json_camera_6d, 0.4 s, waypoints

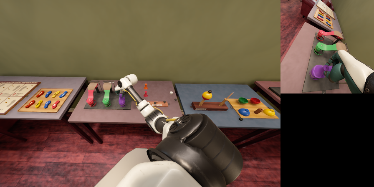R -165 23 816, 0 69 72, -92 -28 27, 3, tips 10 35 123, 16 60 125, 7 45 63, -10 43 56, -22 42 51. Base. Head -44 46. Camera 758, 0 -69 -73
{"arm": {"position": [-0.165, 0.023, 0.816], "rotation": [-0.391, 0.667, -0.634, -0.920, -0.283, 0.270], "gripper": 0.003, "thumb": [0.010, 0.035, 0.123], "index": [0.016, 0.060, 0.125], "middle": [0.007, 0.045, 0.063], "ring": [-0.010, 0.043, 0.056], "little": [-0.022, 0.042, 0.051]}, "base": [0.000, 0.000, 0.000], "head": [-0.767, 0.808]}

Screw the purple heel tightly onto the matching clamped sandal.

{"arm": {"position": [-0.166, 0.023, 0.814], "rotation": [-0.688, 0.527, -0.499, -0.725, -0.500, 0.473], "gripper": 0.000, "thumb": [0.024, 0.074, 0.101], "index": [0.024, 0.020, 0.100], "middle": [0.007, 0.045, 0.063], "ring": [-0.010, 0.044, 0.056], "little": [-0.021, 0.041, 0.051]}, "base": [0.000, 0.000, 0.000], "head": [-0.765, 0.808]}
